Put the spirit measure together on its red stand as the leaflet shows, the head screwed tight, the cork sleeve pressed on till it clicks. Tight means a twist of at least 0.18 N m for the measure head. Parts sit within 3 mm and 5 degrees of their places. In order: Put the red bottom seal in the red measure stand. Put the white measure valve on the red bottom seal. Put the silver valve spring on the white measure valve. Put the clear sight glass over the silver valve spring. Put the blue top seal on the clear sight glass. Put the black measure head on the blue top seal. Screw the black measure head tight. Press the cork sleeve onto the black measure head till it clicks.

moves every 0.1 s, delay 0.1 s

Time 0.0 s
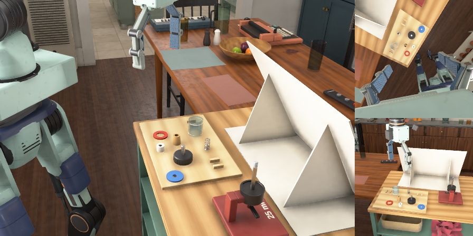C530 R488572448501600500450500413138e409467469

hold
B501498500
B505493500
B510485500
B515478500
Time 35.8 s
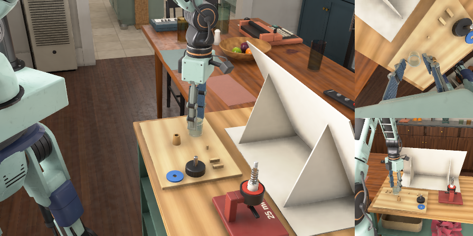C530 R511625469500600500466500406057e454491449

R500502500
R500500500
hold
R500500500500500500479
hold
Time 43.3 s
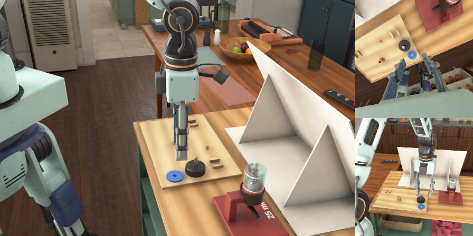C530 R498615420500600499511499401057e439479424

R495512504501498500500
hold
hold
hold
R501512500
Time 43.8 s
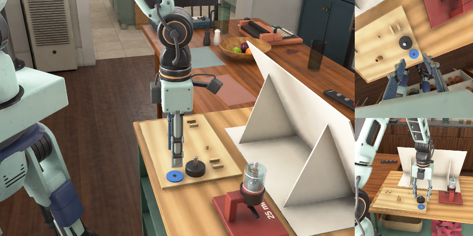C530 R497617421500600500512500401057e440480424

R501524500
R500529500
R500527500
R500520500
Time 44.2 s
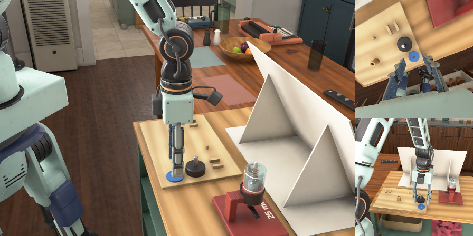C530 R498628421500600500512500401057e447486423

R500513500
R499506500
hold
hold
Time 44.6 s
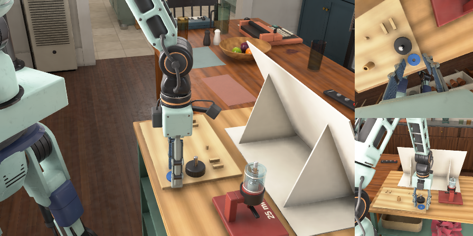C530 R498631421500600500512500401057e449487423

R500500500500500500490
R500499500500500500490
R500499500500500500490
R500500500500500500486
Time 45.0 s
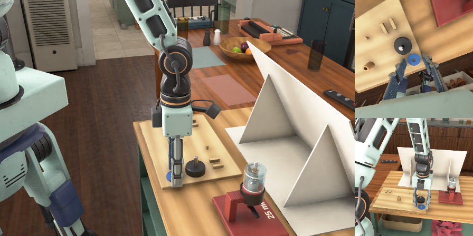C530 R498631421500600500512500401047e449487423

hold
R500498500
R500492500
R500483500
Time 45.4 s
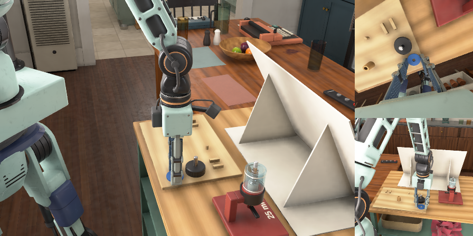C530 R498630421500600500512500401040e448486423

R500475500500500500492
R500470500
R500474500
R500481500500500501500
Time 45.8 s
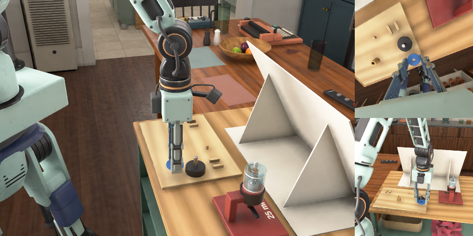C530 R498619421501600500512500401040e441480424

R500490500
hold
hold
hold
hold
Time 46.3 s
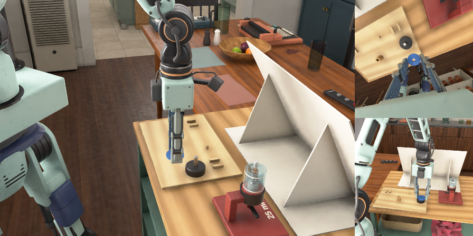C530 R498615421500600500512500401040e439479424

R505490495500501500500
R512478490500502500500
R520468483500503500500
R526463478500504500500
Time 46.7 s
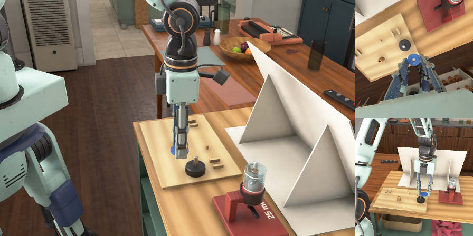C530 R502607417500600500509500400040e437478423

R531463474500504500500
R533467472500504500500
R536471470500504500500
R538475469500504500500
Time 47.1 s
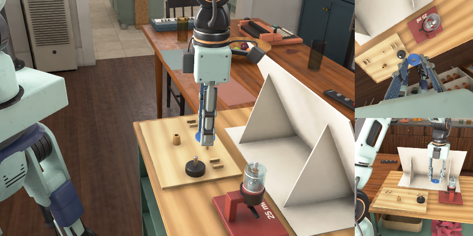C530 R517591405500600500503500400040e440481419

R540482467500504500500
R539491467499504499500
R533501472499503499500
R522508481499502499500
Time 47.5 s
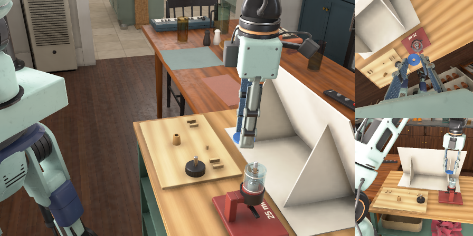C530 R534587390499600500497500400040e452492413

R511507490
R504502497
hold
hold
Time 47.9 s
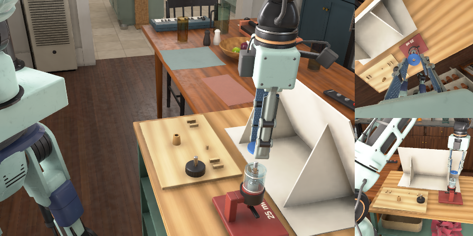C530 R536588389500600500496500400040e454495412

R500507500
R500513500
R500515500
R500514500500502500500
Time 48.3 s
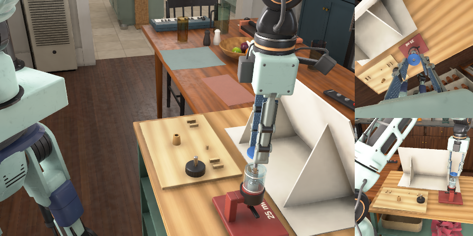C530 R536593389500600500496500400040e455496412

R500510500500507500500
R500507500500513500500
R500505500500516500500
R500505500500516500500
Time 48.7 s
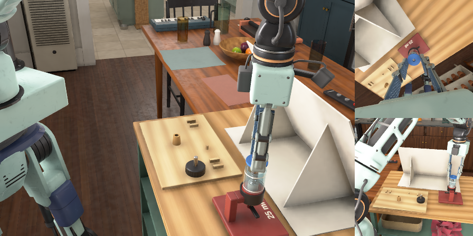C530 R536596389500600500476500403040e456497413

R500506500500515500500
R500508500500515500500
R501509500500516500500
R501508500500516500500
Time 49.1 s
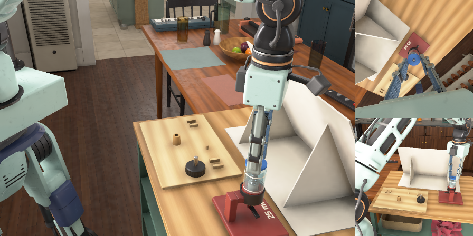C530 R536598389500600500457500410040e457498414

R500504500500516500500
R500504500500515500500
R501504499500509500500
R500501500
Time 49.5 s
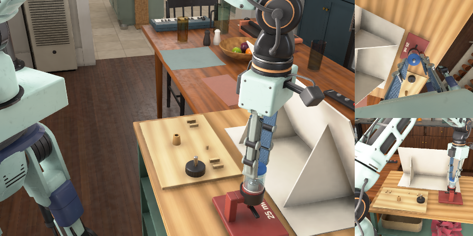C530 R536599389500600500439500420040e458498415

hold
hold
R500501500500500500517
hold
hold
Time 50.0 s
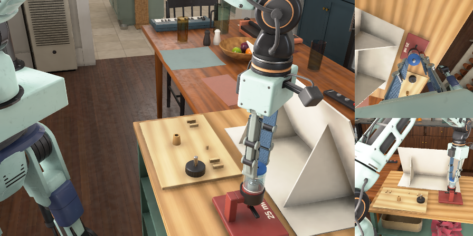C530 R536600389500600500439500421045e458498415

hold
hold
R501500500
hold
hold
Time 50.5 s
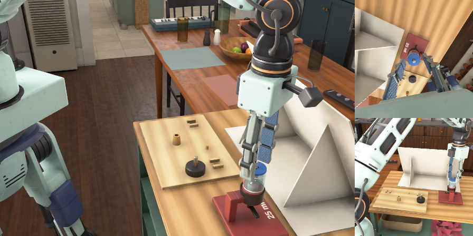C530 R536600389500600500439500421057e458498415

hold
R500489500500491500506
R499477501500482500500
R493473509500475500500
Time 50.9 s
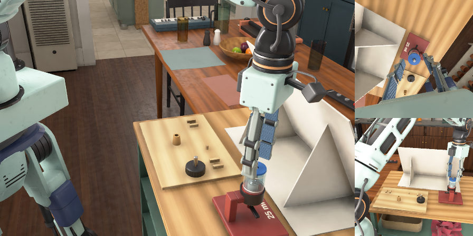C530 R536595389500600500450500413063e456496415

R486478519500470500500
R478490531500467500500
R473503539500467500500
R472514541500467501500
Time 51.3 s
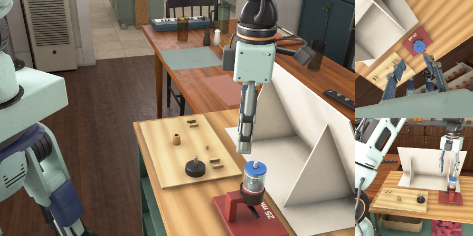C530 R527590401501600500497500400063e447486418

R473521540500467501500
R475527538501467501500
R476531534501467501500
R479535530501467500500
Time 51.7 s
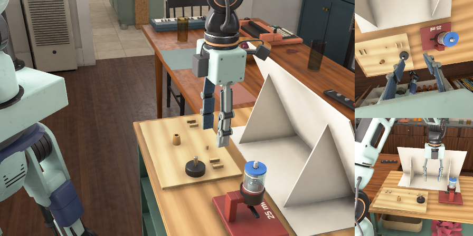C530 R515604420500600500552500414063e443482421

R483537526501469500500
R488532518500476500500
R493524510500484500500
R496513505
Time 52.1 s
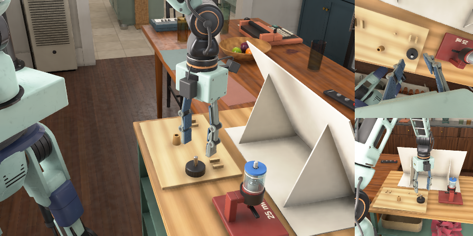C530 R510616427500600500577500436063e446485421

R499504501500498500500
hold
hold
R500509499
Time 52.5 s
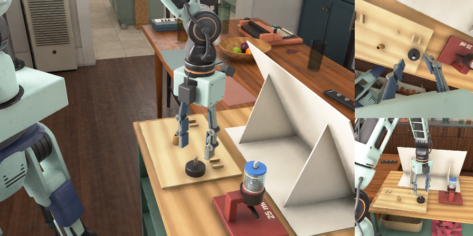C530 R510617427500600500577500436063e447485420

R500518499
R501525500
R501527500
R500521500
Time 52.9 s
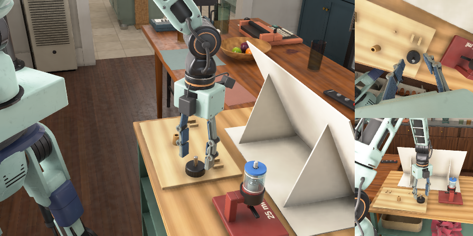C530 R510627426500600500577500436063e452490420

R500513500500500500500
R499505500
hold
R500500500
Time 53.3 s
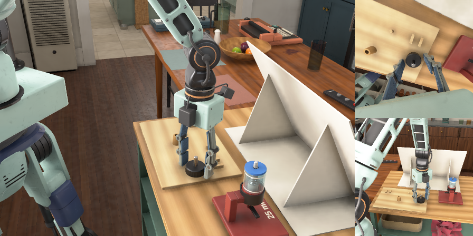C530 R510630426500600500577500436063e454492420

hold
R500500500500500500480
hold
hold
hold
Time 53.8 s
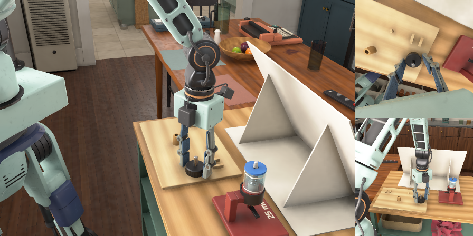C530 R510630426500600500577500436047e454492420

hold
hold
R500499500500500500493
R500492500500500500504
R500483500
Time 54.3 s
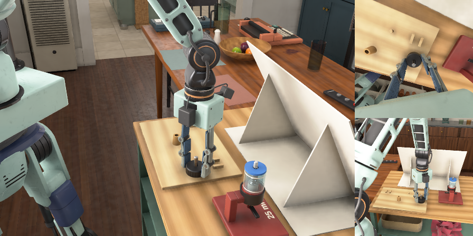C530 R510630426500600500577500436047e453491420

R500475500
R500470500
R500474500
R500480500
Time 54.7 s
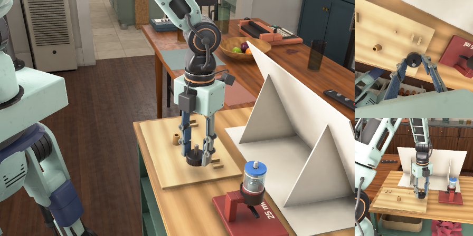C530 R510617426500600500577499436047e447486420

R500490500
hold
hold
hold
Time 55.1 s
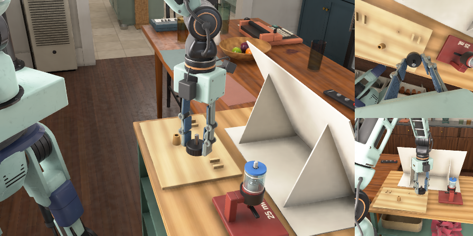C530 R510614426500600500577500436047e446485420

hold
R503492496500492500500
R506483491500482500500
R510475485501474500500
R514470480501470500500
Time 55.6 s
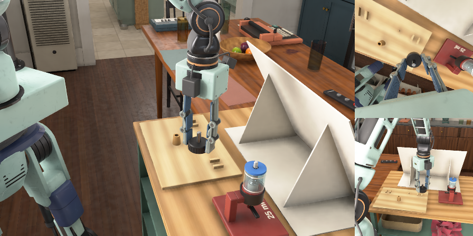C530 R513608423500600500590500457047e443484417

R516468476500468500500
R518469474500467500500
R519471472500467500500
R521473470500466500500
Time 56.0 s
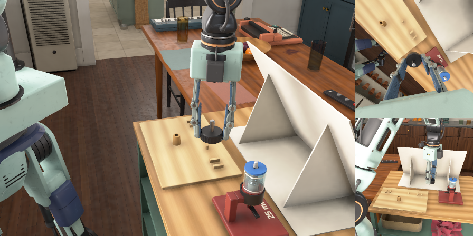C530 R520594411500600500600500505047e441485409

R522477468500466500500
R523482467500467500500
R524489466500467500500
R522496467500469499500
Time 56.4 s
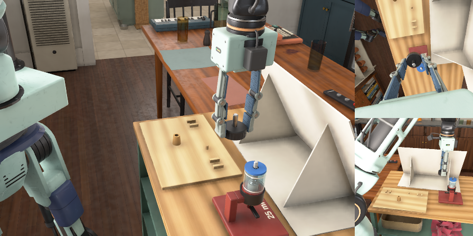C530 R530586397499600500585500553047e446492401

R518503475500475499500
R512507483500483499500
R506506492
R501502498499498500500
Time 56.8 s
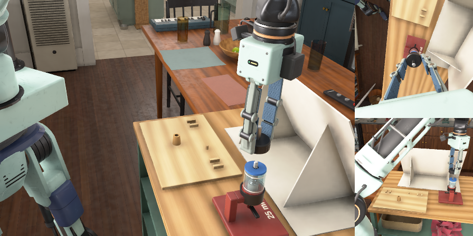C530 R536587389500600501568500573047e450499396

hold
hold
R500506500
R500512500
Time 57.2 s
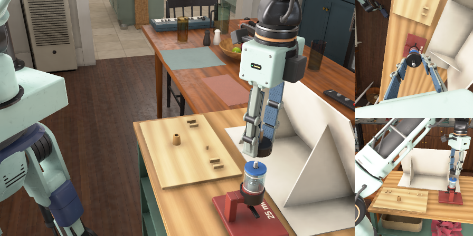C530 R536588389500600500567500574047e450500396

R500515501
R500513501500500499500
R500510500
R500507499
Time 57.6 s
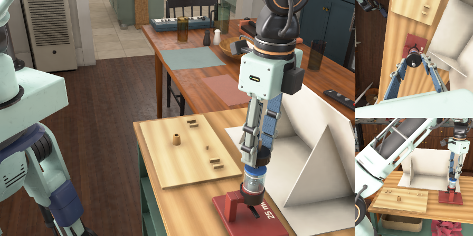C530 R536594389500600500567500574047e451501395

R500507500
R500506501
R500503501
hold
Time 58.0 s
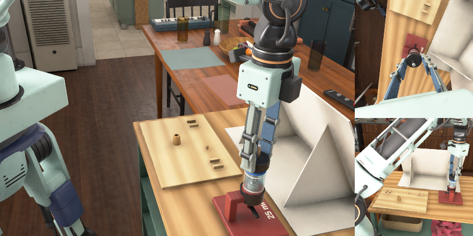C530 R536596389500600500567500574047e451501395

hold
R500501500500523500500
R500501500500546500500
R500501500500555500500
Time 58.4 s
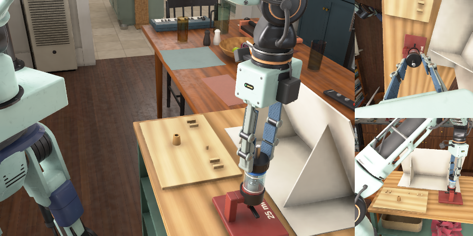C530 R536596389500600500593500538047e452500397

R500501500500554500500
R500501500500555500500
R500501500500555500500
R500501500500555500500
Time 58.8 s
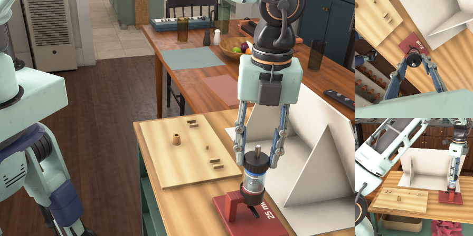C530 R536596389500600500594500466047e453498403

R501501500500556501500
R501501500500554501500
R501501500500554500500
R500501500500555500500
